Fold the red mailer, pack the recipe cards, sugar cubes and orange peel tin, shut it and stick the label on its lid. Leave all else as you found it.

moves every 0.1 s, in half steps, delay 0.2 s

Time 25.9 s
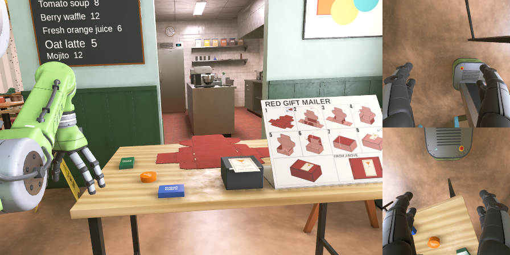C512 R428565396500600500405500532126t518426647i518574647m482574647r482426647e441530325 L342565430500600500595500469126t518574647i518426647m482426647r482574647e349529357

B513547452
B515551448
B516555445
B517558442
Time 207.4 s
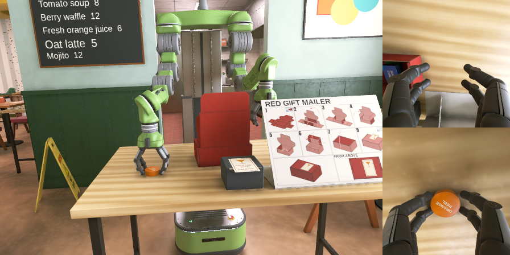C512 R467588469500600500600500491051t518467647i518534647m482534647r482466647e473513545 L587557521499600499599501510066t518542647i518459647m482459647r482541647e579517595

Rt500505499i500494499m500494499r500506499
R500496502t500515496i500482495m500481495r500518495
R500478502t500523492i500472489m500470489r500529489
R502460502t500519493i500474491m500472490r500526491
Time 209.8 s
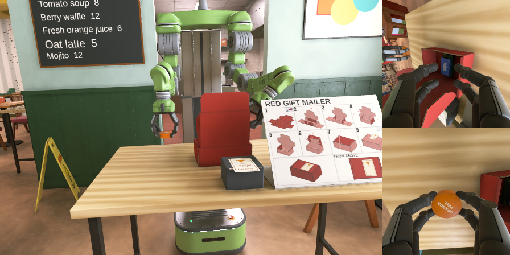C512 R479562508500600499600500498035t519475646i518526646m482528646r482473646e479517583 L562557512431572495572569506029t518522647i518477647m482478647r482523647e584516589

R611500513504496498500 L506514500t500495500i500505500m500506500r500495500
R612502501502494498500 Lt500495500i500505500m500506500r500495500
R611500489500494498500 Lt500495500i500505500m500506500r500495500
R609498472500496498500 L500498502t500495500i500506500m500506500r500495500
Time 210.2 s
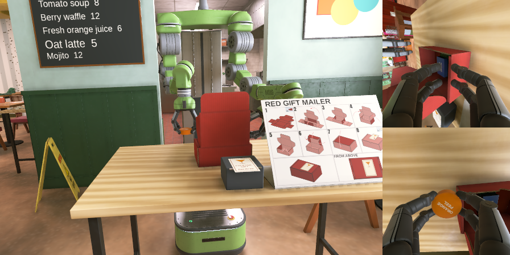C512 R501561515499600500600501502035t519475646i518526646m482528646r482473646e483515588 L566565511424564494564577505017t518516647i518483647m482485647r482517647e586520587

R605498460500496498500 Lt500495500i500506500m500506500r500495500
R596498453500494498500 Lt500495500i500506500m500506500r500495500
R584504452 L500498500500500502500t500495500i500506500r500494500
R551528464 Li500505500r500494500
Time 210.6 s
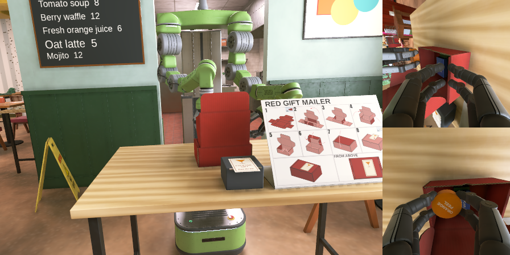C512 R524561509499600500600501506035t519475646i518526646m482528646r482473646e492512577 L565565511424565494564576505004t518509647i518489647m482492647r482511647e586520587

R516550477 L498498504t500496498i500506497m500506497r500494497
R501550488 Lt500495497i500508496m500508496r500492496
R498540494 Lt500495498i500507497m500506497r500494497
R498536500 Lm500506497
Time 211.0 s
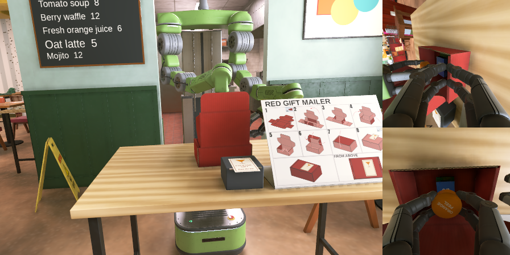C512 R536567500499600501600501507035t519475646i518526646m482528646r482473646e499511567 L566565511423564494564577505000t518506647i518493647m482494648r482507647e586520587

R498534502
R498526502
R498516502t499518493i501475491m501473490r501525491 Lt500496498
R498508502t500506498i500491498m500490498r500509498 Li500506497m500505497
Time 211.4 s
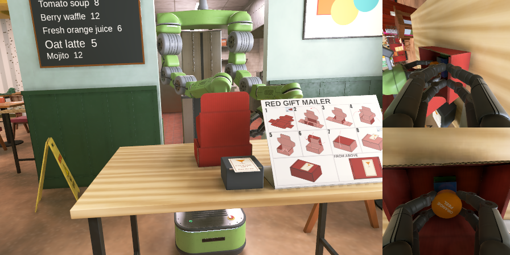C512 R536576500500600500600500507035t519475646i518526646m482528646r482473646e499515567 L565565511423564494564577505000t518505647i518493647m482495647r482507647e586520587

Rt500499500i500501500m500501500r500499500
Rt500499500i500501500m500501500r500499500 Lt500497498r500495497
R500498502t500499500i500501500m500501500r500499500 Lr500495498
Rt500498500i500501500m500501500r500499500
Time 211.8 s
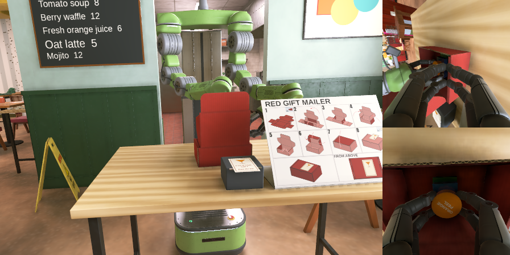C512 R536578499500600500600500507038t519474646i518528646m482529646r482472646e499516567 L566565511423564494564577505000t518505647i518493647m482495647r482507647e586520587

Rt500494500i500505500m500505500r500495500 Li500505498m500505498
Rt499487500i500512500m500512500r500488500
R498498502m500510500 Lr500496498
Rt499494500i500506500m500505500r500494500
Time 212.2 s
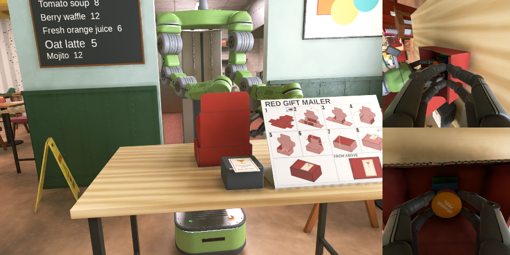C512 R536578499500600500600500507046t519469646i518532646m482533646r482468646e499516567 L566565511423564494564577505000t518506646i518493647m482495646r482507646e586520587

hold
Rm500499500 Lt500497499
hold
hold
Lt500497498i500504498m500504498
hold
L498498504
Lt500498499
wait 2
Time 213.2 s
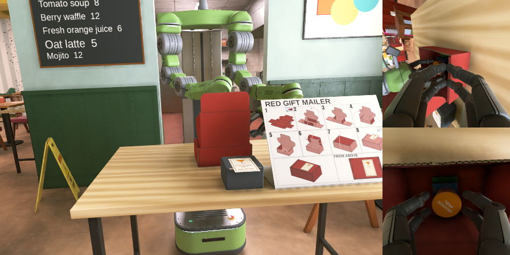C512 R536578499500600500600500507063t518461646i518540646m482540646r482460646e499516567 L565565511423564494564577505000t518506646i518493646m482495646r482507646e586520587

R498468504
R498434506498494500500t500503500i500497500m500497500r500503500
R497408514494470500500t500508500i500492500m500492500r500509500
R496394522490444501500t500512500i500488500m500488500r500512500 Lr500497498
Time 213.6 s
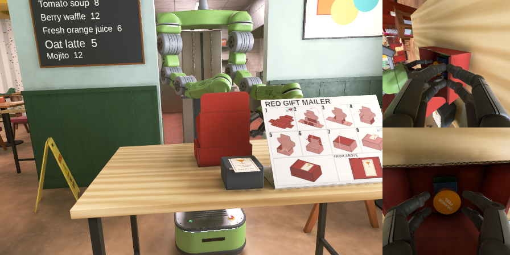C512 R536576500500600500600500507063t518461646i518540646m482540646r482460646e499515567 L565565511423564494564577505000t518506646i518493646m482495646r482507646e586520587

R499386516488432503500t500511500i500488500m500488500r500512500
R499386508488430505500t500510500i500489500m500489500r500511500
R498384502487428507500t500505499i500491498m500491498r500509498
R498384500487428509500t500500501i500499500m500499500r500501500
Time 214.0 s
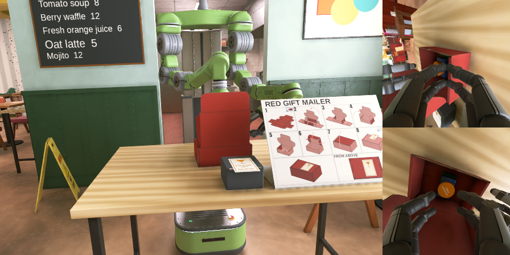C512 R536554502501600492591503541041t518472646i518529646m482530646r482470646e497510572 L565565511423564494564577505000t518506646i518493646m482495646r482508646e586520587

R500384498485430511500t500501500i500499500m500498500r500501500
R500386496485432513500t500510498i500487497m500487497r500513497
R502394480487432515500t500502500i500500501m500499501r500500501
R501410456487432515500t500505499i500494499m500494499r500506499
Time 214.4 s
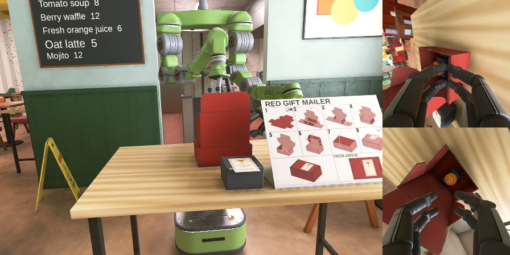C512 R536526501502598480551516584030t518477646i518523646m482523646r482477646e498502572 L565565511423564494564577505000t518506646i518493646m482495646r482508646e586520587

R504448430487436515500t500496501i500505502m500506502r500495502
R504484418487444515500t500497501m500504501
R502500444489466509500i500504501e513510465 Li500503498
hold
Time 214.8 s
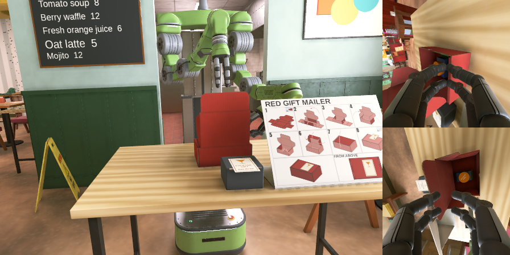C512 R537510490502596472502528596022t518480646i518519646m482519646r482481646e503494563 L565565511423564494564577505000t518506646i518493646m482495646r482508646e586520587

hold
Rr500499500 Lm500503498
hold
hold
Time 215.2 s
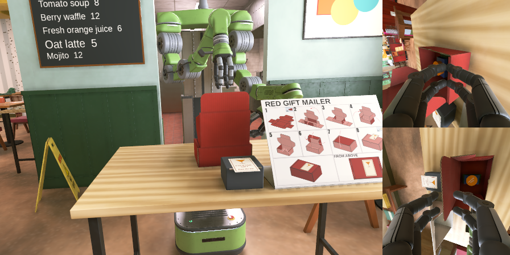C512 R537511485502595469492531595028t518478647i518522646m482522647r482479646e504495559 L565565511423564494564577505000t518506646i518493646m482495646r482508646e586519587

R500502498
R500502498
hold
Li500504499
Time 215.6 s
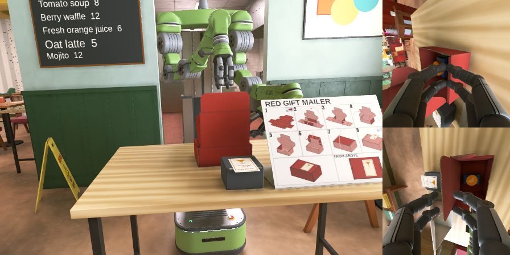C512 R537511484503595469493531595028t518478647i518522646m482522647r482478646e504495559 L565565511423564494564577505000t518506646i518493646m482495646r482508646e586519587

hold
hold
R497524488508500501500 L496514500
R496548476516500501500t500503500i500498500m500497500r500503500 L496526500
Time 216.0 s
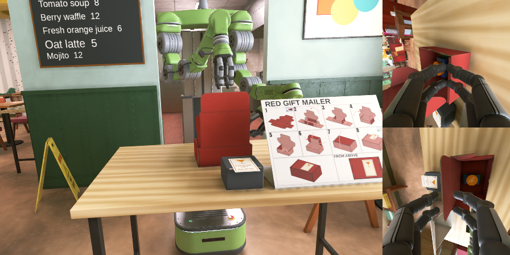C512 R537511484503595469493531595028t518478647i518522646m482522647r482478646e504495559 L565565511423564494564577505000t518506646i518493646m482495646r482508646e586519587

R498556480514500501500t500505500i500496500m500495500r500505500 L496528500
R499548490510500501500t500505500i500496500m500495500 L498522500
R498528500t500505500i500496500m500495500r500505500 L500518502m500506499
Rt500505500i500496500m500495500r500505500 L498522504t500498499m500508498
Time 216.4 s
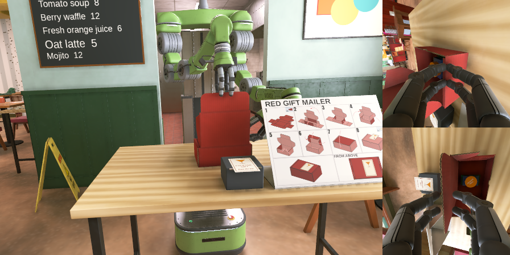C512 R537521480501598478492522597022t518482647i518519646m482519647r482481647e504496555 L565570511423564494563577505000t518506646i518493646m482493646r482507645e586521587

Rt500505500i500496500m500495500r500505500 L496522504t500496498i500510496m500513496r500494498
R498502502496500500500t500505500i500496500m500495500r500505500 Li500512495m500514495
R496506520480500498500t500505500i500496500m500495500r500505500e489540541 Lt500497499m500515495
R495508542464500497500t500505500i500496500m500495500r500505500
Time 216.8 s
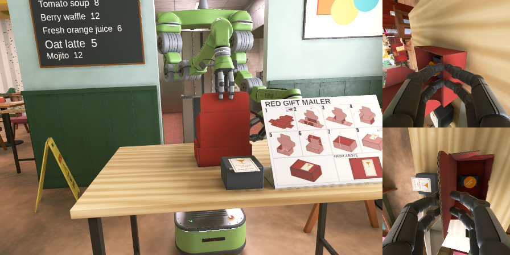C512 R537523481501598479492521597011t518488647i518515646m482513647r482487647e504497554 L566570511423563493563578504000t518504645i518489647m482490647r482504644e587521586

R494510552450500496500t500505500i500496500m500495500r500505500 Lt500498499
R494514548440500495500t500499500i500496500m500495500r500505500 Lt500498499r500497499
R495522542434500495500t500499499i500495500m500499499r500501499 Li500513495
R495528538432500495500i500495500m500500499r500500499e427584631 Lt500500501i500510497m500512497r500500501
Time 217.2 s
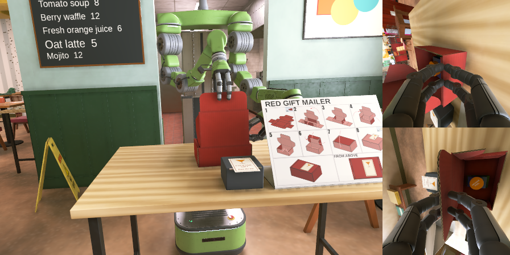C512 R537524489504587450493550586003t518492647i518510646m482509647r482491647e501512569 L566571511422563493563578504000t518502645i518489647m482490648r482503644e587522586

R493534536432500495500i500495500r500501499
R494536530432500495500t500512495i500490495m500486494r500516493 Lt500499500
R494540522436500495500t500522490i500479488m500474486r500529485 Lt500496499i500514495m500516495r500495498
R495540508444500498500t500528485i500470480m500467479r500538477 Lt500496498m500516494
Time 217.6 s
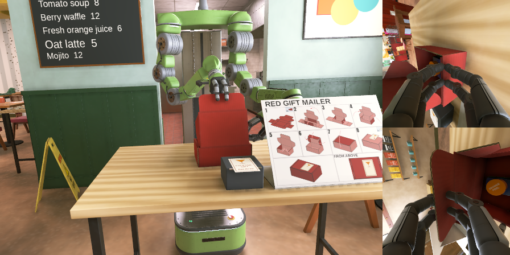C512 R536528497507557418496582557003t518487647i518506647m482508646r482489647e486531596 L566570511422563492563578504000t518503646i518489648m482490648r482504645e587522586

R500530474466498497500m500468479r500536477
R503520440488498499500t500524486 Lt500499500i500511497m500513496r500499500
R503524432 Li500510496m500512496
R503534438 Lt500499500
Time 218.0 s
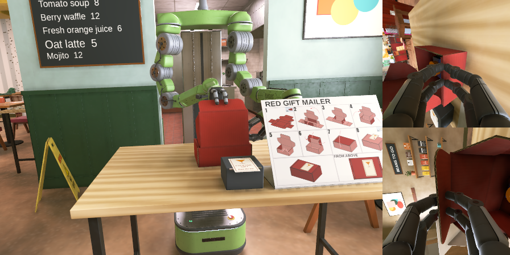C512 R536532496508521403499598521000t518492646i518505645m482505645r482492646e475538607 L566570511423563492563578504000t518502645i518490648m482491648r482503645e587522586

R502542446
R502548450
R502552450498500500500t500522488i500470480m500467478r500533479 Lr500498499
R502554448496500500500
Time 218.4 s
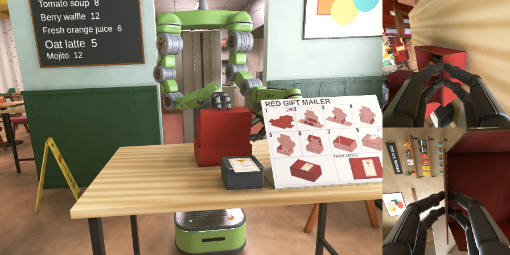C512 R537537484508520402498598519000t518493645i518505646m482505646r482493646e480538602 L566570511423563492563578504000t518503646i518489648m482490648r482504646e587522586

R502556450496500500500 Lm500513496
R501552462496500500500t500520489i500468478m500465476r500533480 Li500511496
R498520502504500500500
R495486542512502501500
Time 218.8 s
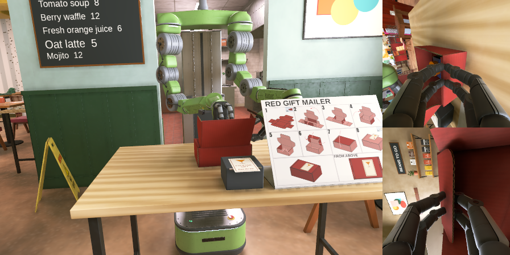C512 R538545474508513401499599513000t518494645i518506646m482506647r482493645e484540596 L566570511423563492563578504000t518503646i518489648m482490648r482503645e587522586

R493470568514502501500 L490520503504500496500i500511496
R492470576514500501500
R492478580514500501500i500468477m500465474r500532480
R492490582512500501500
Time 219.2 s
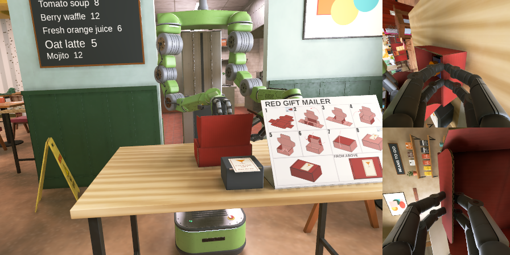C512 R537539484508518402499598518000t518494645i518506646m482506647r482493645e481539600 L566570511423563492563578504000t518503646i518489648m482490648r482503645e587522586

R492504580510500501500
R492512572t500515493i500474484m500472482r500524487
R495510542504502500500t500505498i500491496m500490496r500509497
R497506512t500499500i500501500m500501500r500500501
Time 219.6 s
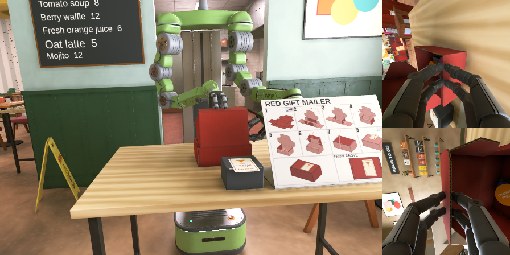C512 R535537503508525403498597524000t518494645i518506646m482506647r482494645e472537609 L566570511423563492563578504000t518503646i518489648m482490648r482503645e587522586

Ri500501500m500501500r500499500
Rt500499499i500501499m500501499r500499499
Rt500498499i500501499m500501499r500498499
Rt500494500i500507500m500507500r500494500
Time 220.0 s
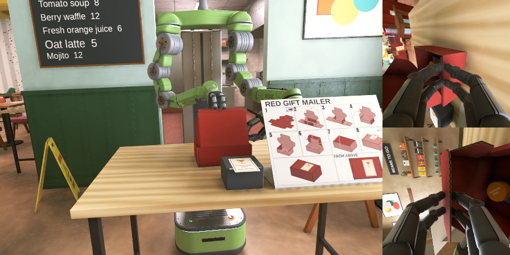C512 R535538506508526404498597525001t518491646i518509647m482509647r482492647e469537611 L566570511423563492563578504000t518503646i518489648m482490648r482503645e587522586

Rt500486501i500513500m500514500r500487500
Rt500480501i500517500m500517500r500480499
Rt500484501i500515500m500516500r500478499
Rt500492500i500510500r500482498
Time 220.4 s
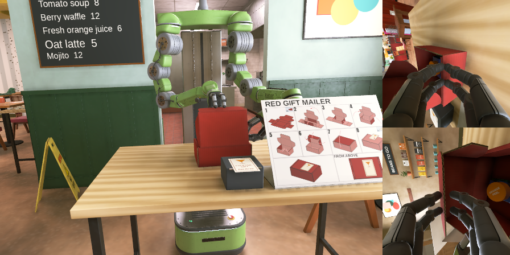C512 R535538506507526404498597526020t518481646i518517646m482517647r482482646e469537611 L566570511423563492563578504000t518503646i518489648m482490648r482503645e587522586

Rt500499500m500505500r500495500
R498500500r500503501
R497498514r500506501
R496498530502500500500r500505501
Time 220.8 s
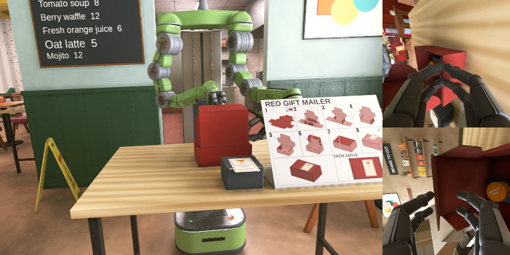C512 R535538506507526404498597526044t518469646i518529646m482530647r482464645e469537611 L566570511423563492563578504000t518503646i518489648m482490648r482503645e587522586

R495494540514500501500
R495488542528500502500
R496474526548500504500
R500458506564500505500
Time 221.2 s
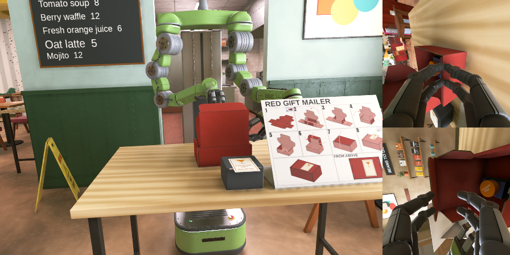C512 R534537514507532406497595532043t518470646i518530646m482530647r482470647e466536611 L566570511423563492563578504000t518503646i518490648m482490648r482503645e587522586

R504448478572500506500
R508444452572500506500
R505446442564498505500t500499500i500501500m500501500r500499500e602416378
R501454442554498504500
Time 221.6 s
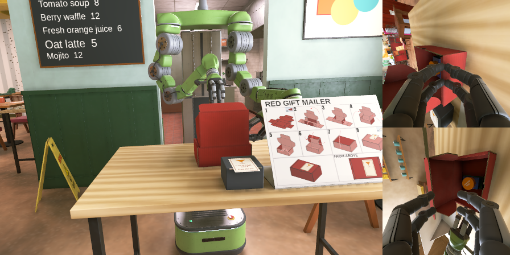C512 R535529514505571430495570571043t518470646i518530646m482530647r482470647e480530602 L566570511423563492563578504000t518503646i518490648m482490648r482503645e587522586

R500464444546500504500
R500470446542500503500i500501500
R500478444542500503500
R503506438542500503500 Le496518504
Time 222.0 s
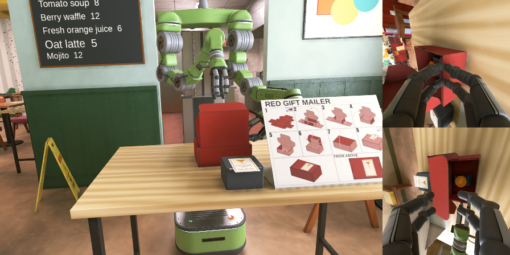C512 R536520503503593462493538592045t518469646i518530646m482531647r482469647e497511579 L566570511423563492563578504000t518503646i518489648m482490648r482503645e587521586

R504528430542500501500
R503532434538500501500
R501518462522498500500
hold
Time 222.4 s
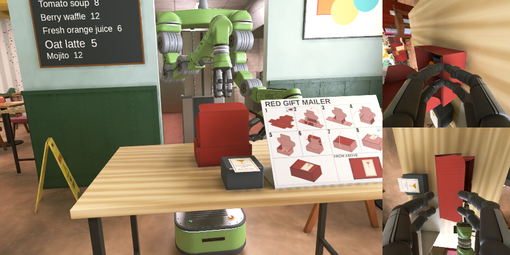C512 R536522490500600494492506600045t518469646i518531646m482531647r482469647e503491559 L566570511423563492563578504000t518503646i518489648m482490649r482503645e587522586

hold
hold
hold
hold
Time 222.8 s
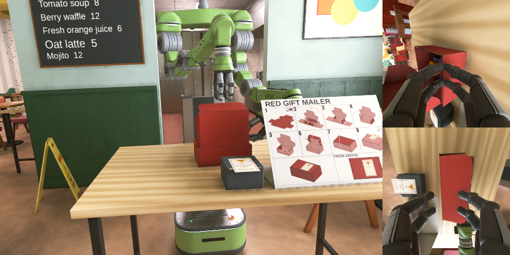C512 R537523488500600500492500600045t518469646i518531646m482531647r482469647e504486552 L566570511423563492563578504000t518503646i518489648m482490649r482503645e587522586

R498504496
hold
hold
hold
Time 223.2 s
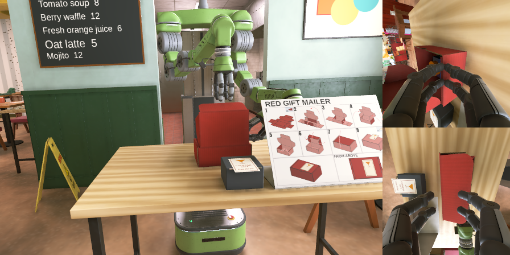C512 R537523487500600500491500600045t518469646i518531646m482531647r482469647e504486552 L566570511423563492563578504000t518503646i518489648m482490649r482503645e587522586

R496532496
R496558496e498530502
R496552498e496520506
R496532504e495512508
R495528510e495518512
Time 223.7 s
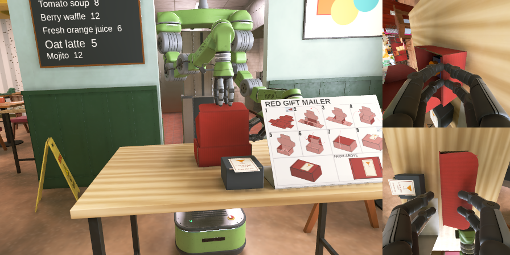C512 R537530487500600500492500600045t518469646i518531646m482531647r482469647e504490552 L566570511423563493563578504000t518503646i518489648m482490649r482503645e587522586

R497530518e494522520
R495536534
R494542548
R492548552
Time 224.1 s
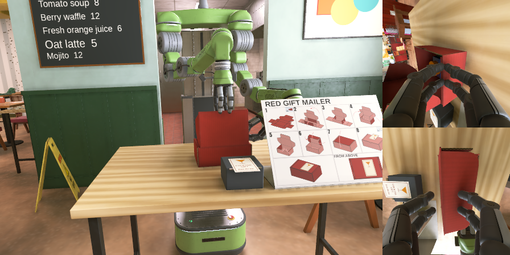C512 R536536489500600500491500600045t518469646i518531646m482531647r482469647e503493555 L566570511423563492563578504000t518503646i518489648m482490649r482503645e587522586

R494552548494500500500
R495556544474500498500
R494560546456500497500 L492520505
R494568550452500498500i500497500m500496499r500506499
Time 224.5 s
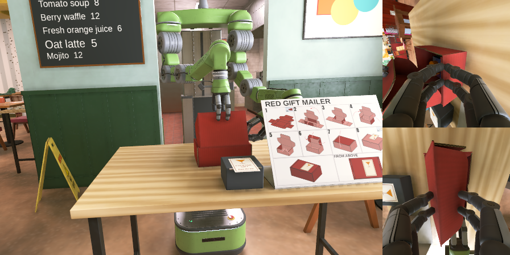C512 R536545500501600497492503600047t518468646i518531646m482531647r482468647e499502566 L566571511422563493563578504000t518503646i518489648m482490649r482503645e587522586

R494572546456498499500t500515498i500486497m500485496r500522497
R499568536460498497500t500525494i500473492m500473491r500538491
R498552524458500497500t500527492i500462485m500469487r500540487
R497534516470498498500t500514496i500478492m500484494r500525492
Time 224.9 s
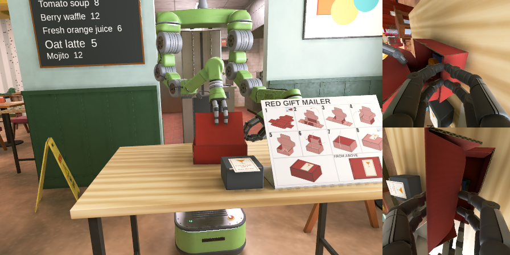C512 R534556507503592462493538592049t518466647i518531646m482526646r482462646e489521590 L565571511423563493563578504000t518503646i518489647m482489650r482503645e587522586

R497514510488498499500t500500501i500498500m500503502r500510498 Lt500496498i500515495m500520492r500496498
Rt500491503i500509503m500513505r500502500 Lr500496498
Rt500490503i500512504m500515505r500498501 Lt500497499i500514496m500519493r500497499
Rt500491502i500510502m500512503r500495501 Lt500499500i500511497m500516494r500501501
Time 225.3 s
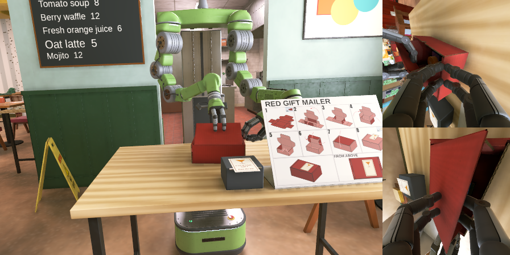C512 R534562510505582443494557582009t518484642i518509641m482506639r482480643e481528601 L565571511422563493563578504000t518502646i518489648m482488650r482502645e587522586

Rt500494502i500511503m500512503r500493503
Rt500494501i500512502m500511502r500490502 Lt500499499r500501500
Ri500510502r500491502 Lt500499499
Ri500506501
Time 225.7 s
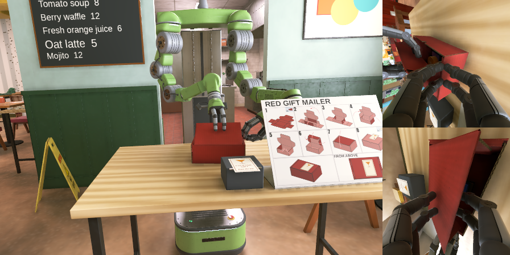C512 R534562511505582443493557582037t518473646i518526646m482523645r482474645e480528602 L565571511422563493563578504000t518502646i518489648m482488651r482501645e587522586

hold
Ri500499500
Rr500502500
Ri500497499
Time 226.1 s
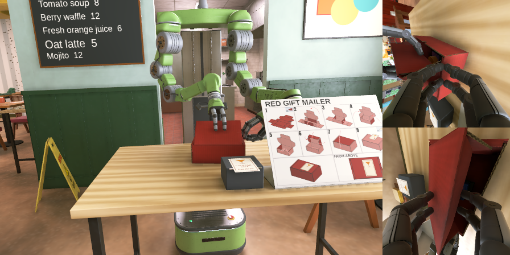C512 R534563511505582443493557582052t518469646i518536648m482530646r482465647e481528601 L565571511423563493563578504000t518502646i518489648m482488651r482502644e587522586

Ri500496499r500503500
Ri500495499r500504500
Ri500494499r500505500
Rr500506499
Ri500494499
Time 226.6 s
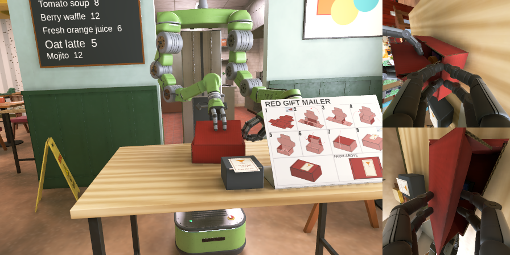C512 R534562511505582443493557582051t518468646i518535647m482530646r482465647e481528601 L565571511423563493563578504000t518502646i518489648m482488651r482502644e587522586

Ri500493499r500507499
Rr500508499
hold
Ri500494499r500509499
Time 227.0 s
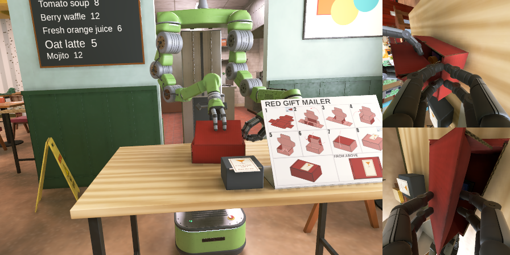C512 R534562511505582443493557582049t518468646i518533646m482530646r482465647e481528601 L565571511423563493563578504000t518502646i518489648m482488651r482502644e587522586

hold
Ri500494500r500510499
hold
Rr500511499
